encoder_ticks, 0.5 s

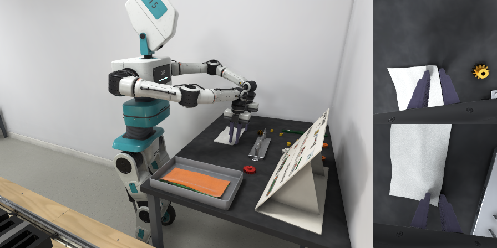R joints 80 -7 -90 48 85 -86 -27, 519 50 21, -7 1 -100, 99 -14 -7, 22. L joints 91 34 -109 69 -81 76 -65, 549 257 21, -7 1 -100, 99 -14 -7, 22. Torso joints 393. Base. Camera 658 -1074 538, -32 88 -35, 94 33 -3
2955,1973,1024,2598,3017,1070,1744,22,3082,2435,805,2836,1131,2918,1313,22,393,0,0,2048

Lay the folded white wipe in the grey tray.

2962,1964,1026,2580,3018,1061,1735,32,3087,2431,808,2828,1135,2925,1308,32,393,0,0,2048
